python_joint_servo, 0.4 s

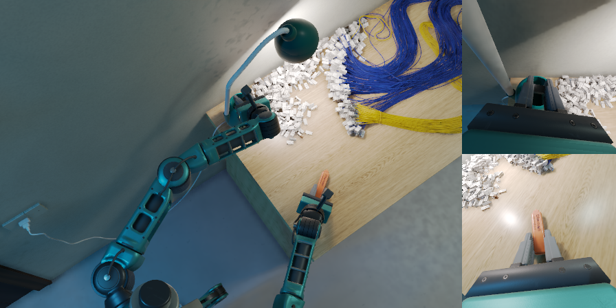R joints 74 -21 -73 18 -123 31 9, 694 152 19, 65 43 -63, 55 -84 0, 24. L joints 92 32 -95 40 -138 88 88, 638 511 146, 12 78 -62, 98 -17 -2, 24. Torso joints 12. Camera 219 -51 1496, 20 30 -93, 83 -56 0
right.servo_j([1.287, -0.361, -1.274, 0.309, -2.149, 0.545, 0.153])
right.gripper.move(0.024)
left.servo_j([1.606, 0.556, -1.652, 0.691, -2.411, 1.542, 1.541])
left.gripper.move(0.024)
torso.move(0.012)

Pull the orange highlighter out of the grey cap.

right.servo_j([1.289, -0.363, -1.275, 0.304, -2.147, 0.553, 0.149])
right.gripper.move(0.040)
left.gripper.move(0.035)
